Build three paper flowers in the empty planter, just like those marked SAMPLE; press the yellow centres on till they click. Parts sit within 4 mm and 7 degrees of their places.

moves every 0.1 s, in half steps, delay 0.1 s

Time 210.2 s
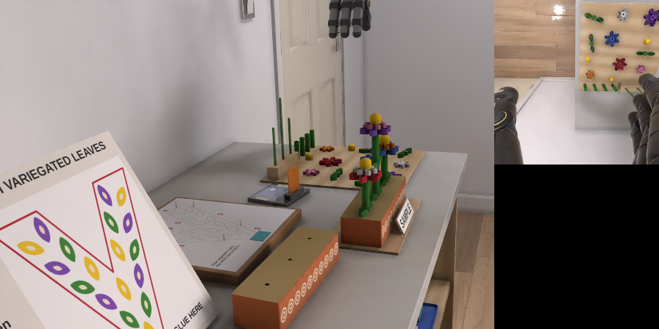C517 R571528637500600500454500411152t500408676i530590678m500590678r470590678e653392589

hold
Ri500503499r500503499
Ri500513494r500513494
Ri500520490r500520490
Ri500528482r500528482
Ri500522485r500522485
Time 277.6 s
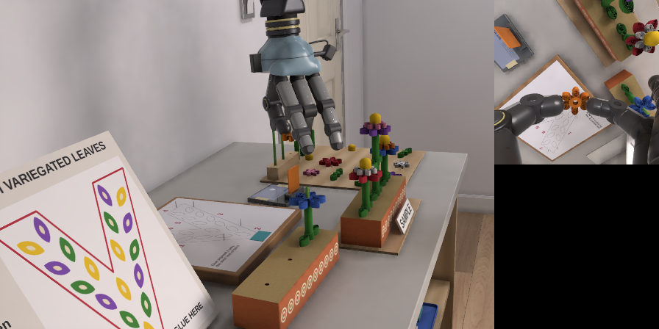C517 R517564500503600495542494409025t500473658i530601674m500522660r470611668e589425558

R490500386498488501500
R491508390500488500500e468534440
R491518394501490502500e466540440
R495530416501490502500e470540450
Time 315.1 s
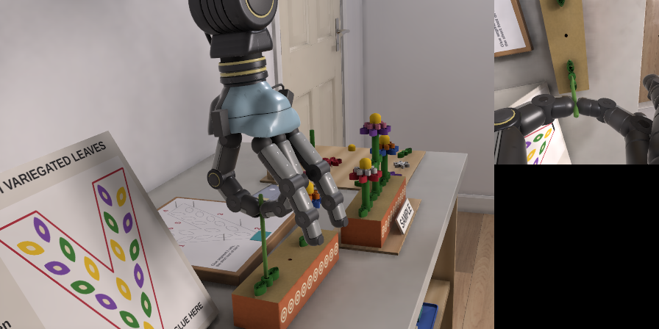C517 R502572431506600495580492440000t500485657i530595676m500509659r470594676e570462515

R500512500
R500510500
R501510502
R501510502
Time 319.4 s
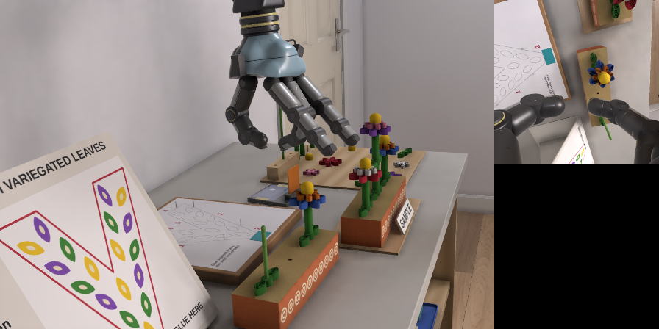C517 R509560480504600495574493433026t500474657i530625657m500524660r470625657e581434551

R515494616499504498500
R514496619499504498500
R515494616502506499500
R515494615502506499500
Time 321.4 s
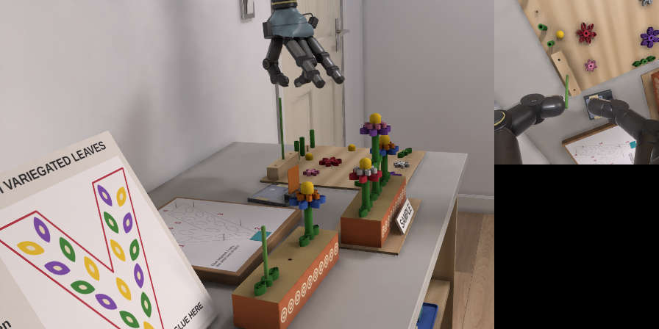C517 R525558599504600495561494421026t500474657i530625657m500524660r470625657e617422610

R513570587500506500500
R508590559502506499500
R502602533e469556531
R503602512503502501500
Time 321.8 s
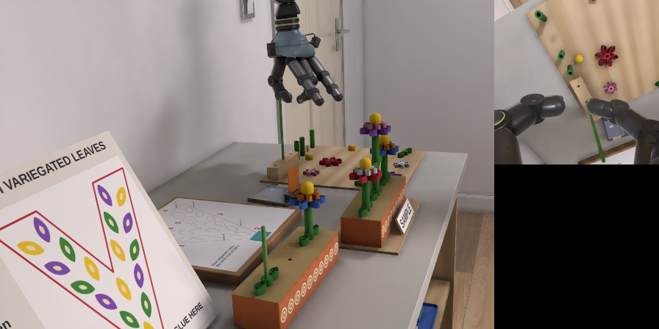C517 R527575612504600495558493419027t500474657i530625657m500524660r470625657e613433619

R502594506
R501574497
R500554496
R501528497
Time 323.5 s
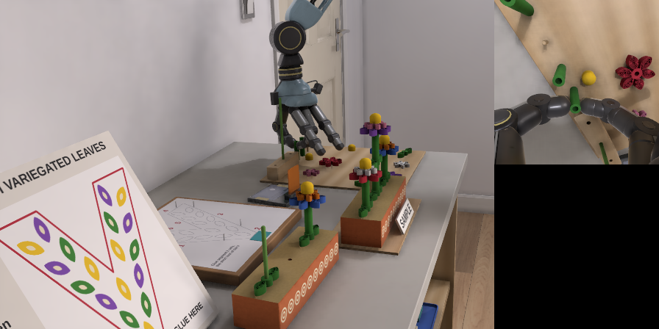C517 R527600613503600496558494419008t500481658i530625657m500513661r470625657e604447622

Rt500501498i500497503m500496497r500497502
R500498500i500493506r500493506
R500482500t500503499i500491507m500495498r500492506
R500462500i500492506r500492506
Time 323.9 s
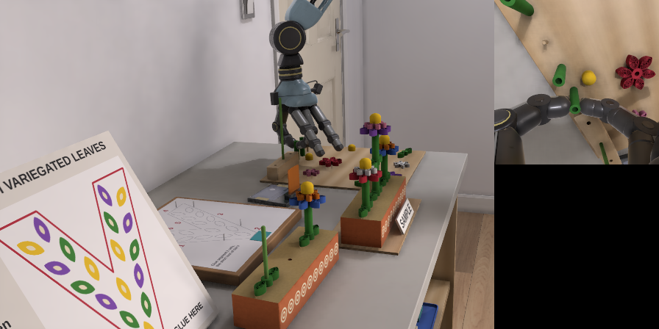C517 R527599613504600496558494419008t500481657i530619662m500513659r470619662e604446622

R500440500i500492506r500492506
R500424500i500492505r500492505
R500404500i500492505r500492505
R500390500499498498500i500493505r500492505
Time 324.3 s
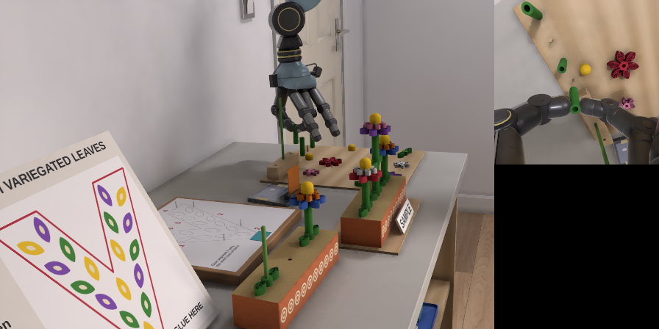C517 R527583613503600496558495419008t500481658i530609669m500513660r470609669e610436620

R498384494i500492504r500492505
R497386486499498498500
R495390470498498501500i500498501r500495502
R492398452i500498501
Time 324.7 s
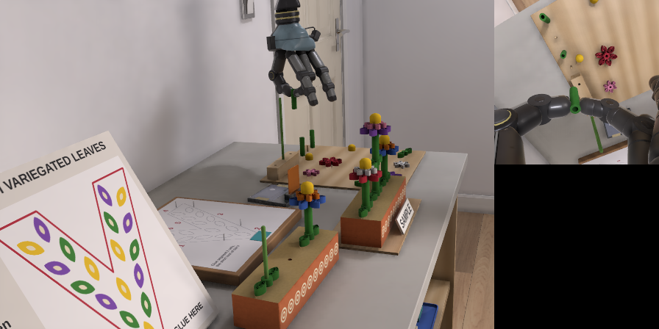C517 R527560610503600496559495420008t500481658i530601673m500513660r470601673e619424615

R487418428499498498500
R483440408
R481464391499496498500
R482484389
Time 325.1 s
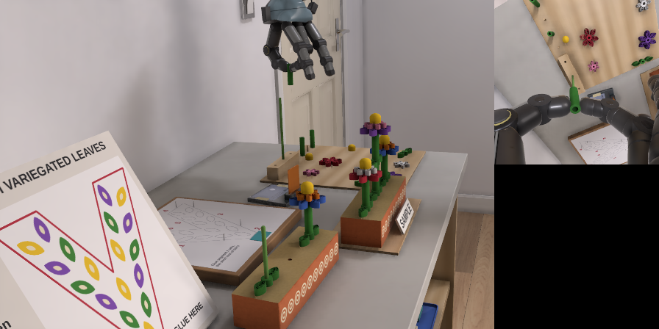C517 R524546592503600496560495421008t500481658i530600674m500513660r470599674e619416605

R482500387
R481510385500498500500
R483514384
R483514384500498500500
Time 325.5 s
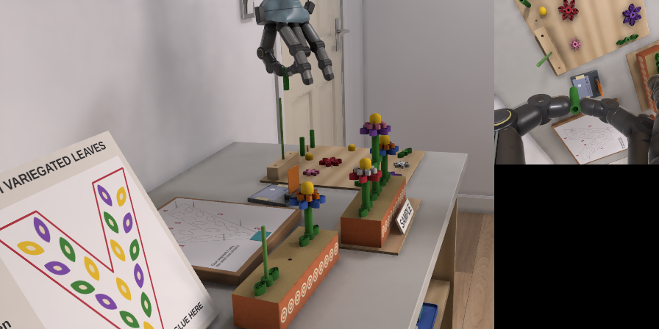C517 R520548569504600496562495421008t500481658i530600674m500513660r470600673e611416596

R481514385498498501500
R481514385498496501500e458518458
R482514387e457518457
R483514386500498500500e457518450
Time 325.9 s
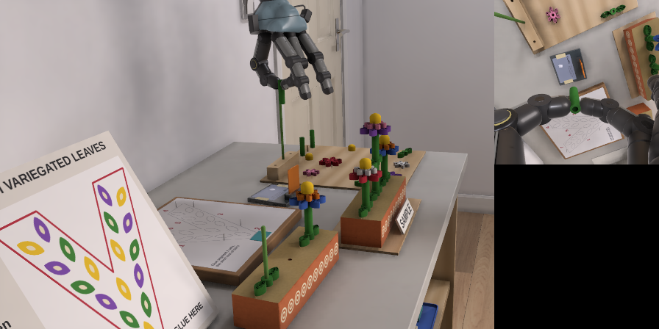C517 R516551545504600496563494422008t500481658i530600674m500513660r470600673e603419586

R483514384500498500500
R483514384
R482514387498498501500
R482514387
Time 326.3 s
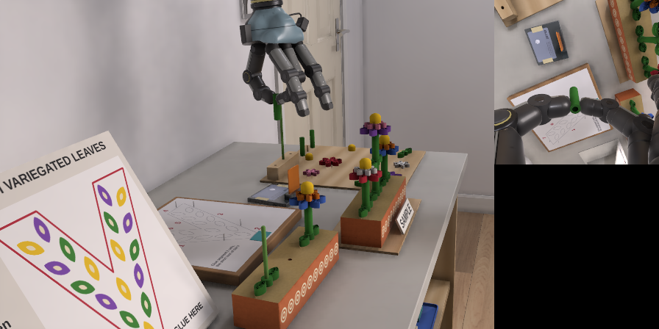C517 R512554521504600496564494423008t500481658i530600674m500513660r470600673e593424574

R481512385501498502500
R483514384501496502500
R483514384
R482514387498498501500
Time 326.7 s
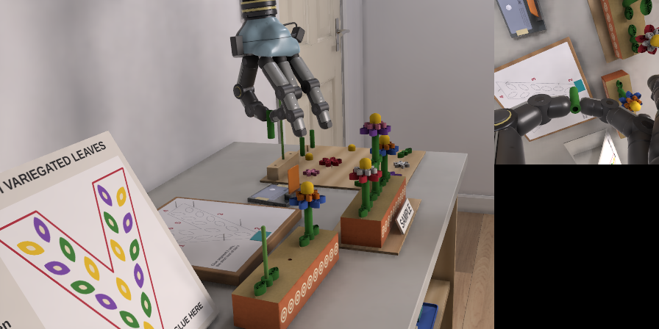C517 R508557498504600496565494424008t500481658i530600674m500513660r470600673e585430560

R482512387
R483514384498498501500
R483514384501498502500
R482514387501498502500
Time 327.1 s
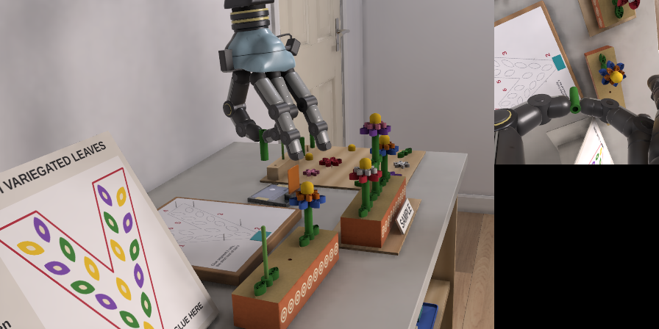C517 R504559474505600496566494425008t500481658i530600674m500513660r470600673e578438545

R483514386
R482514387498496501500
R482514389
R483512395
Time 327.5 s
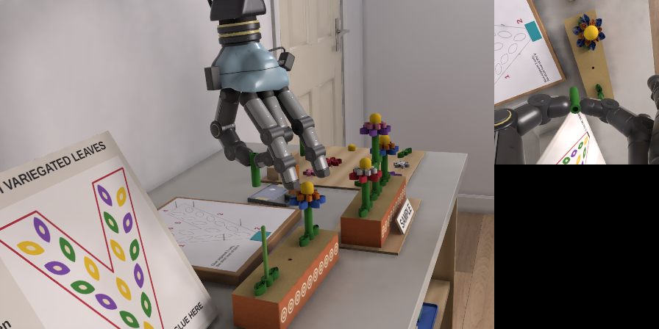C517 R500562451505600496567494426008t500481658i530600674m500513660r470600673e573449528

R489510416499498503500
R493506445
R496502474
hold
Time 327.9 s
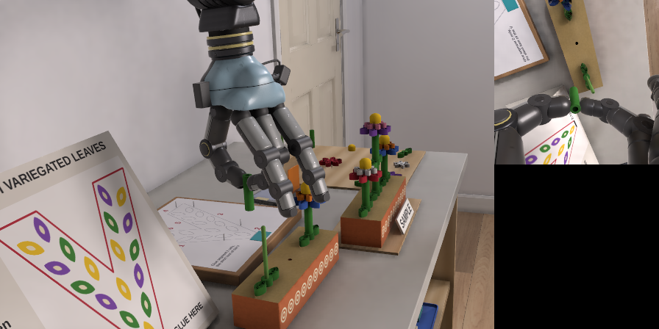C517 R498564438505600496568494427008t500481658i530600674m500513660r470600673e572456517

hold
hold
hold
hold
R511502485
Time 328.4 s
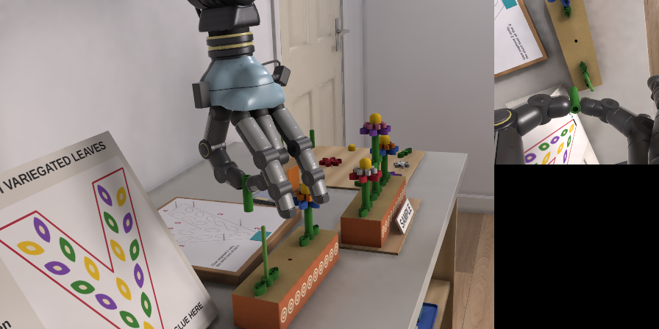C517 R498564437504600496568494427008t500481658i530600674m500513660r470600673e572456517

R521506470
R525508465e502506484
R518506476
R510506487
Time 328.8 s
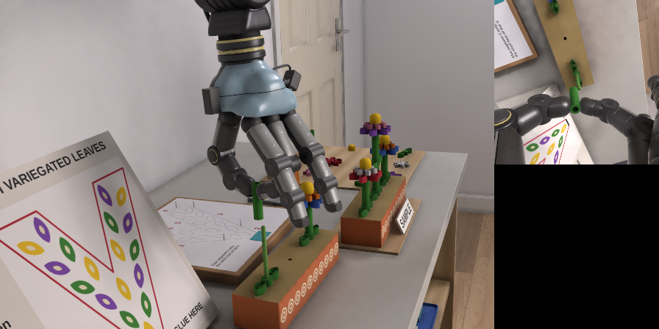C517 R502565432504600496568494427008t500481658i530600674m500513660r470600673e573457515

R505504492
hold
hold
hold
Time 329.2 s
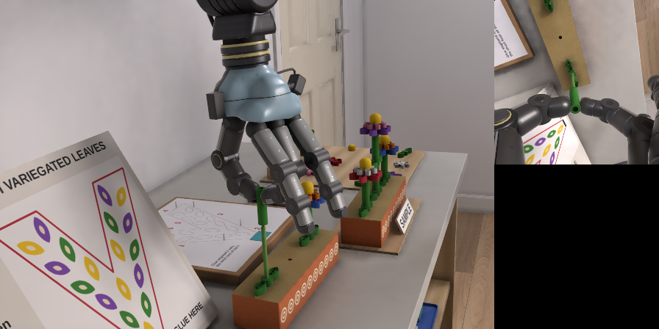C517 R502566431504600496568494427008t500481658i530600674m500513660r470600673e573457514

hold
R502500499
hold
hold
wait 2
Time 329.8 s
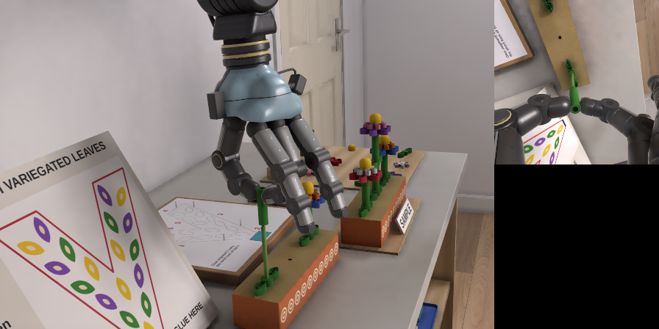C517 R503566430504600496568494427008t500481658i530600674m500513660r470600673e573457514

R500502500
R500504500
R501508502
R501510502
R501512502
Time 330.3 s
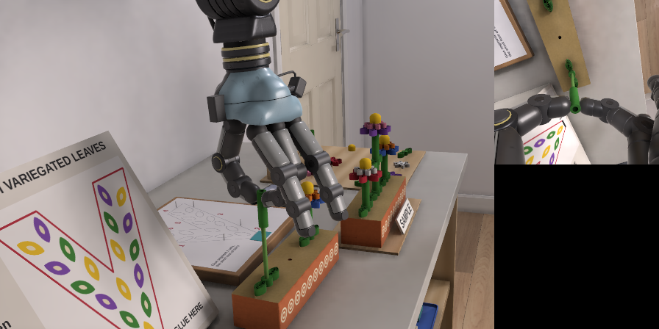C517 R503567430504600496568494427008t500481658i530600674m500513660r470600673e572457514

R502512499
R502510499
R501508502
hold
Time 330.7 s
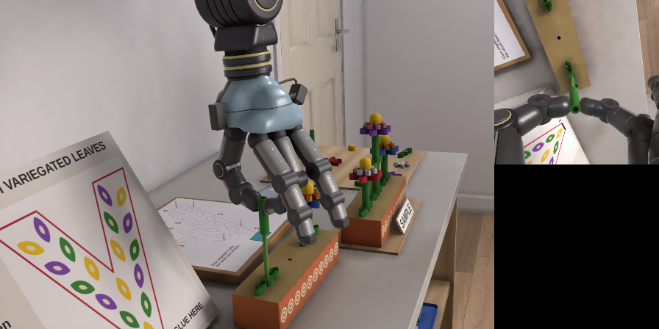C517 R503570430504600496568494427008t500481658i530600674m500513660r470600673e572459513

hold
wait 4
R498498501
hold
hold
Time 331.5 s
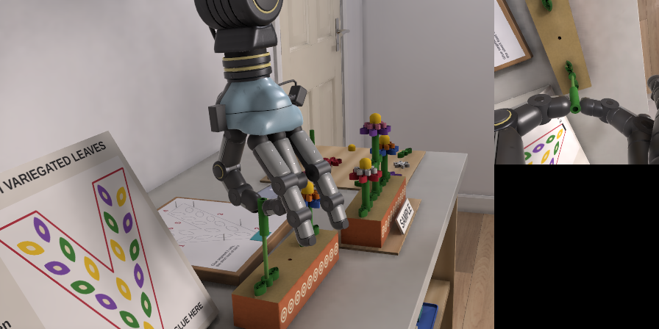C517 R502570431504600496568494427008t500481658i530600674m500513660r470600673e572459514

hold
R502520499
R504542499
R502560499
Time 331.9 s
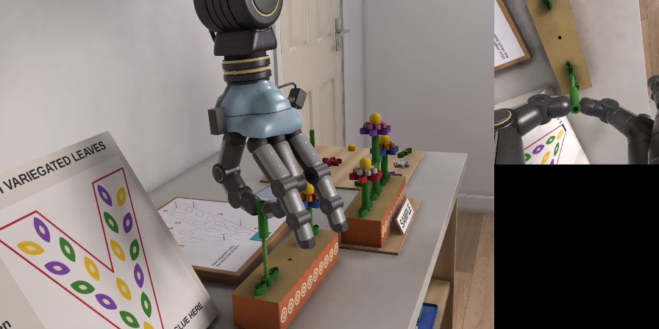C517 R503574430504600496568494427008t500481658i530600674m500513660r470600673e571461513

R500558500
R501552502
R501540502
R503522501
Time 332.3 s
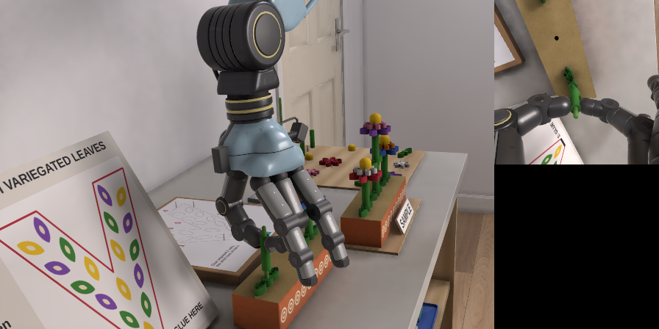C517 R503585430504600496568494427008t500481658i530600674m500513660r470600673e569467511

hold
R500498500
hold
Rt500502499m500496498
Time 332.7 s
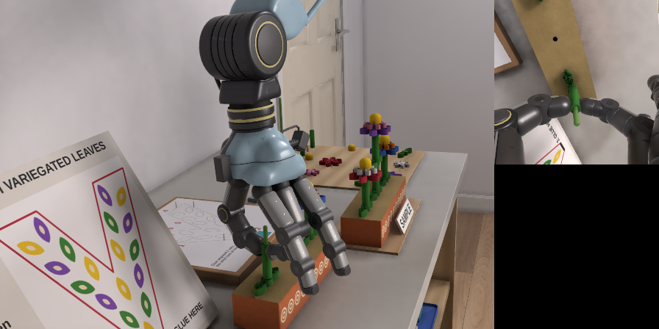C517 R503586430504600496568494427008t500481658i530600674m500513660r470600673e569467511

R500500500t500501500m500499500
R500502500t500499500m500501500
hold
Rt500499500
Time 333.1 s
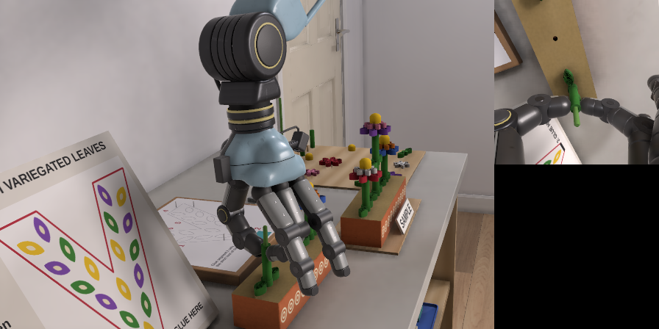C517 R503586430504600496568494427010t500480658i530600674m500514660r470600673e569467511

Rt500498500m500501500
R501496502t500496500m500503500
R501480502t500492500i500508496m500510500r500508496
R501458502t500490501i500515491m500512500r500516490
R500428511500504500500t500489502i500516490m500512500r500519488
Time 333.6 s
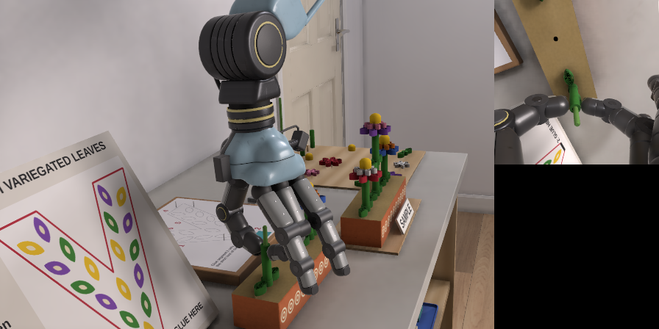C517 R503584430504600495568494427020t500475658i530604672m500519660r470603672e570465512

R499412526500506500500t500489501i500515489m500511500r500516489
R500412556500508500500t500490503i500511491m500510501r500511492
R502430583502510499500t500494501i500508493
R500452605502512499500t500497500r500503497
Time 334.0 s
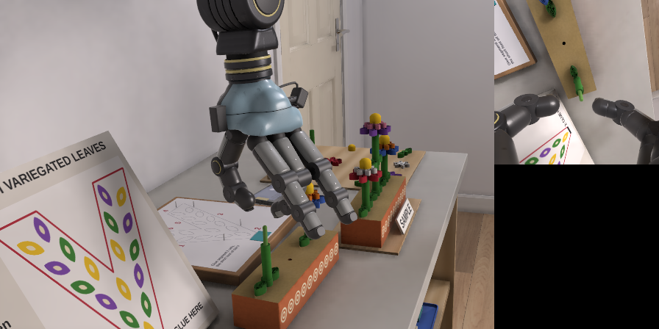C517 R503567438503600495565494424045t500464660i530621660m500533661r470623659e574451521

R502472615499512498500e511448588
R502488621499510498500i500501499e510458591
R501496622501510497500
R502502620501510497500
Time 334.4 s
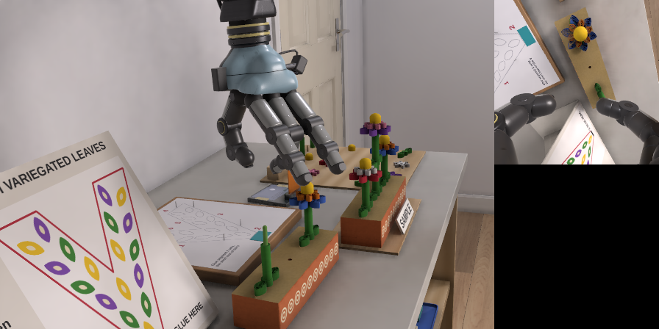C517 R503562462503600495559494419049t500462659i530624657m500535661r470624657e577441538

R502502620500510500500
R501504624500510500500
R502502621502512499500
R505504618501512497500
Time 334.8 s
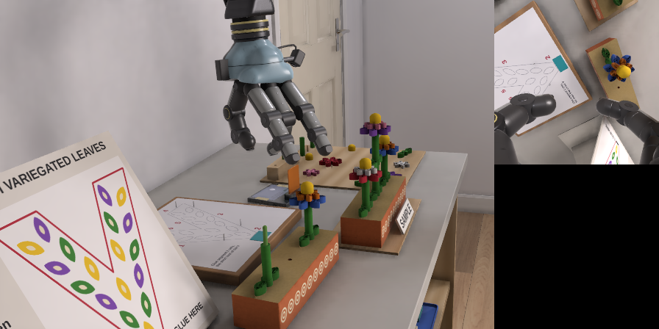C517 R504563487502600495553494415049t500462659i530624657m500535661r470624657e581434553

R510504619499510498500
R515504621499510498500
R521502619500510500500
R525502615502510499500
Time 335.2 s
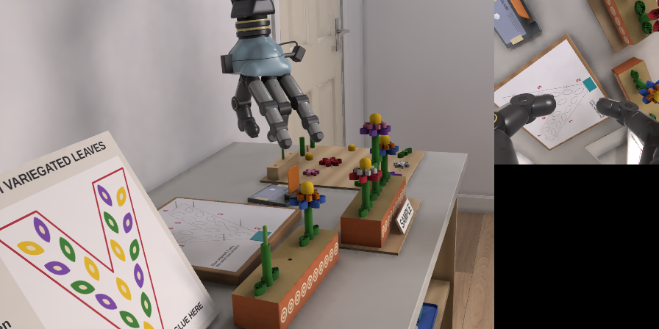C517 R506564511503600494546494411049t500462659i530624657m500535661r470624657e587429567

R530504615502510499500
R536504615500510500500
R542504612500510500500
R547502610500512500500
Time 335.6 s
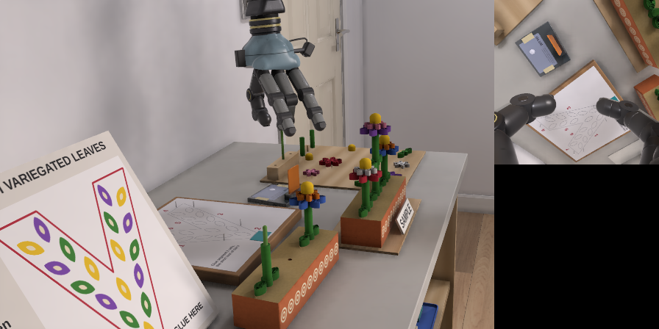C517 R513565535502600494539494408049t500462659i530624657m500535661r470624657e595424579

R551504609501512497500
R555504607501510497500
R557504607499510498500
R556502605500510500500
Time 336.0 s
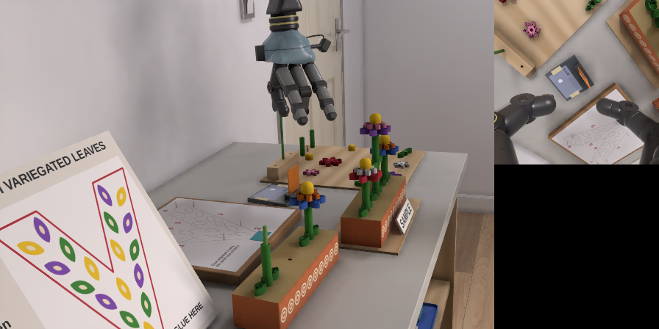C517 R524565557502600495532494405049t500462659i530624657m500535661r470624657e605418590

R556504605500510500500e550484551
R554512606502510499500e548490550
R554522606501512497500
R552540596499512498500
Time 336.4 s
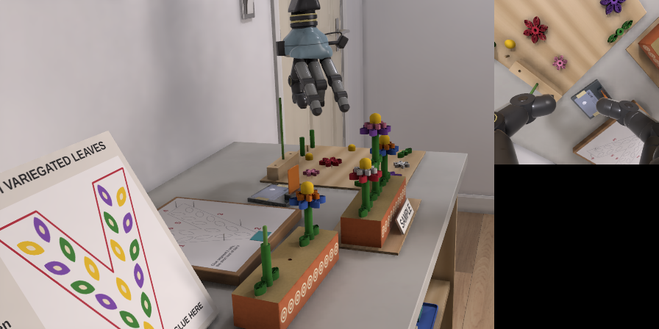C517 R535567579501600495525494403049t500462659i530624657m500535661r470624657e615416600

R547556587500510500500
R542580574500510500500
R530594559502510499500
R521604537502510499500
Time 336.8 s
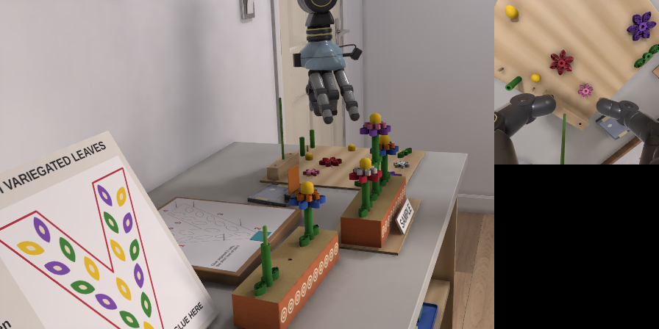C517 R544580596501600494517494402049t500462659i530624657m500535661r470624657e615423609

R512602521502510499500
R506584509501512502500
R501558502501510502500
R500528500
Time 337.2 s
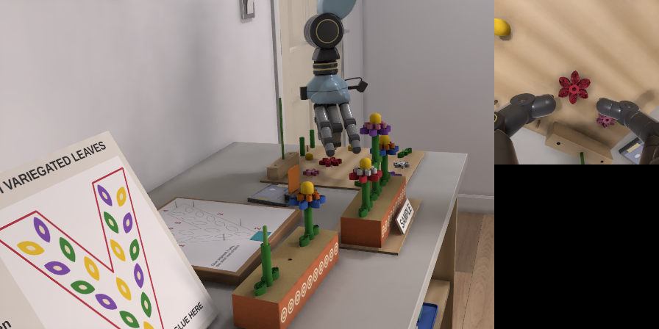C517 R547600600501600494510494401049t500462659i530624657m500535661r470624657e606433612

hold
hold
hold
R500518500t500504499m500497499
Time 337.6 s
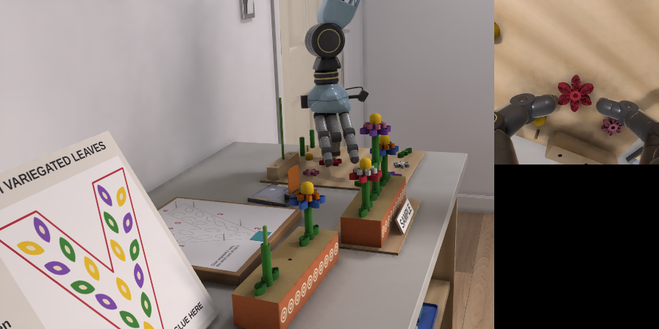C517 R547602600501600494509494401049t500462659i530624657m500535661r470624657e605434611

R500532500t500505499m500496499
R499528498500502500500m500496499
Rt500503499m500496499
R502500499m500495500
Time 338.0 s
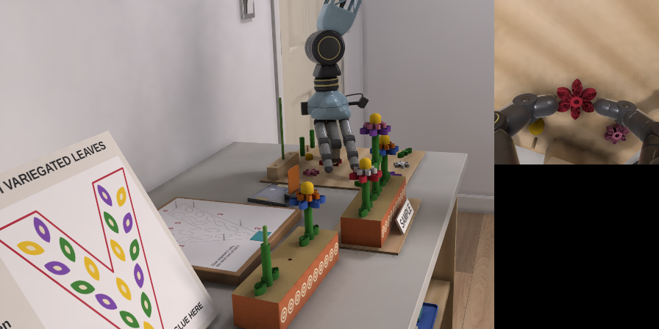C517 R546607600501600494508494400042t500466658i530624657m500531660r470624657e603437612

Rt500505500m500495500
Rt500506500m500495500
Rt500501500m500499500
Rt500501499i500498502m500496498r500498502
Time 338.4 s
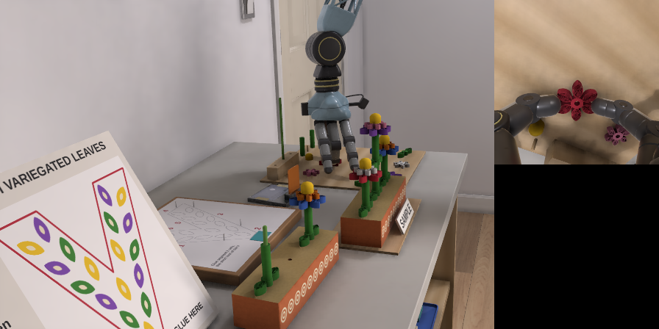C517 R547606600500600494508494400036t500469659i530624657m500529661r470624657e603437612

Rt500502498i500495504m500493497r500494505
R500496500i500493506r500493506
R500482500t500504498i500492506r500492506
R499462498i500492506r500492506
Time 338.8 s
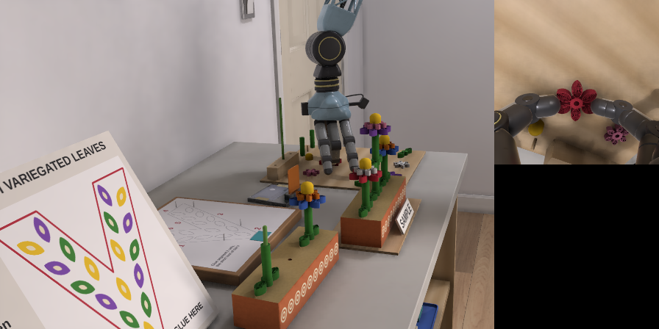C517 R547605600500600494508494400037t500468658i530618662m500528660r470618662e603436611

R496432491i500492506r500492506
R494410479i500492505r500492505
R487402460i500492505r500492505
R484410442i500492505r500492505
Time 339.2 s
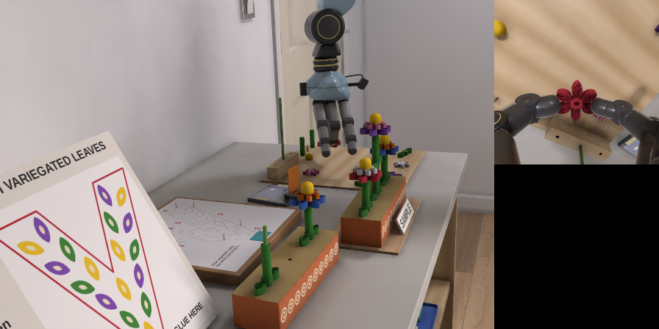C517 R545589596500600494508495400037t500468658i530608669m500528660r470608669e611425607

R476424423r500493504
R471438410i500494503r500494503
R470456400
R467470395
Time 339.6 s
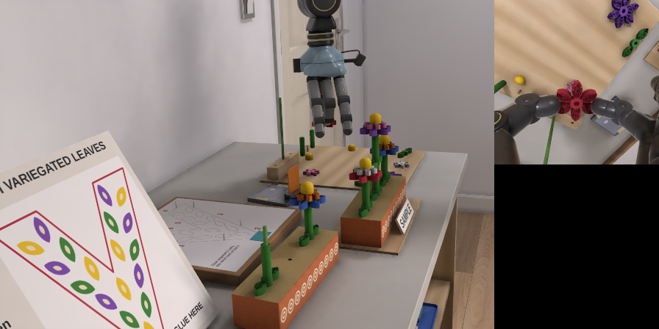C517 R540575578500600495508495400037t500468658i530601673m500528660r470600673e611417596

R469478392
R466482391
R469486392
R469486392
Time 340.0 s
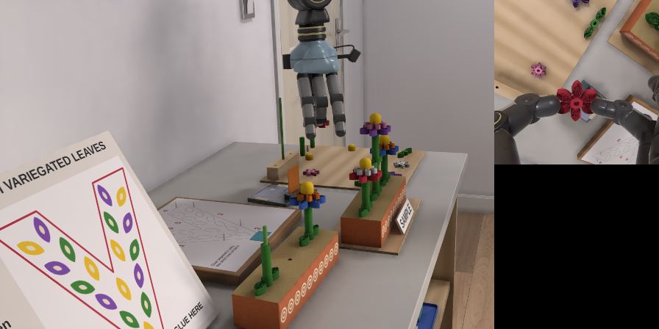C517 R533572556500600494508494400037t500468658i530600673m500528660r470600673e605416585

R469486392500502500500
R468486390
R468486390
R469486392
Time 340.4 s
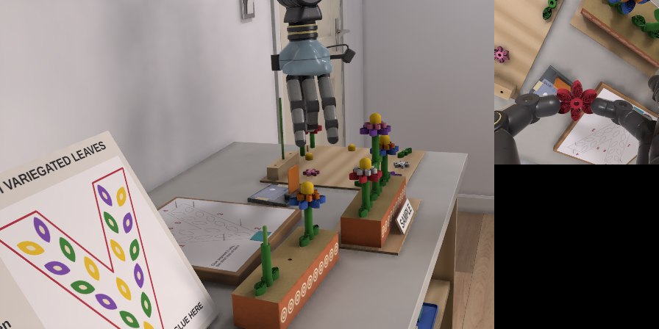C517 R526569533501600495507495400036t500468658i530600673m500528660r470600673e599417572

R467484393
R466484391
R468486390
R470486391
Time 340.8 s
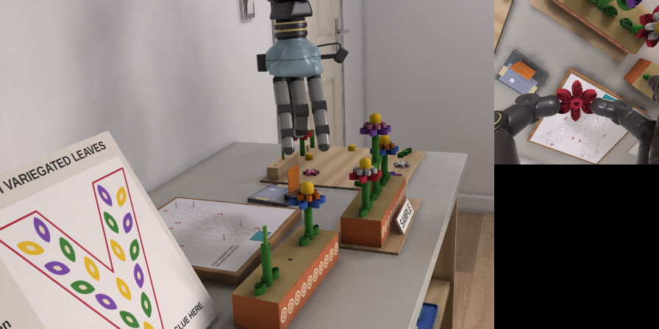C517 R519565511501600495507494400036t500468658i530600673m500528660r470600673e593420560

R469486392
R466484391
R468486390
R469486392
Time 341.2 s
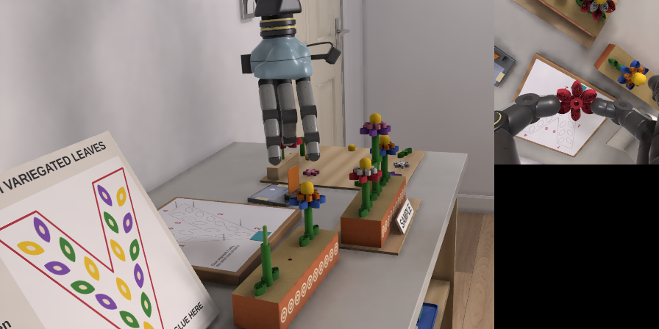C517 R512562488501600495507494400036t500468658i530600673m500528660r470600673e587425547

R469486392
R467486393
R468488390
R468492390
